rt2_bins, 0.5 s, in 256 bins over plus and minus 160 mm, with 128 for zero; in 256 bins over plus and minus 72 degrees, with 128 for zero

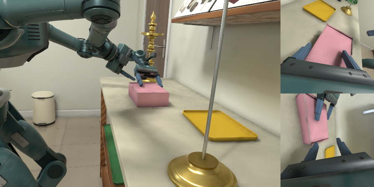R 505 -8 955, 81 25 -53, 50 15 85, 60. L 608 104 870, 10 -83 -55, -97 -20 14, 101. Base. Camera 299 -888 1096, 24 94 -25, 97 -24 6

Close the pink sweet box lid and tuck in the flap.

0 130 112 130 126 132 126 117 128 128 128 128 127 128 23 128 128 128
